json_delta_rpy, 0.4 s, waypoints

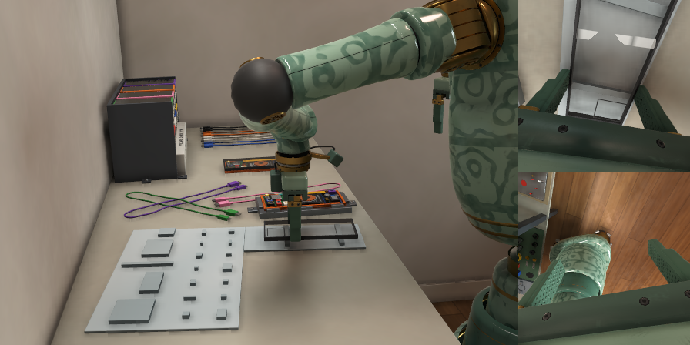R 379 -254 890, -1 0 -100, 0 -100 0, 110. L 357 315 790, 0 0 -100, -76 65 0, 84. Base. Camera -504 1121 1285, 73 -61 -31, -65 -76 -3

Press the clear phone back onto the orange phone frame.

{"right": {"position": {"x": -0.1, "y": -0.2, "z": 0.1}}, "left": {"position": {"x": 33.8, "y": -27.7, "z": 38.0}, "rotation": {"roll": 0.0, "pitch": -0.1, "yaw": 1.2}, "grip": 0.67}}
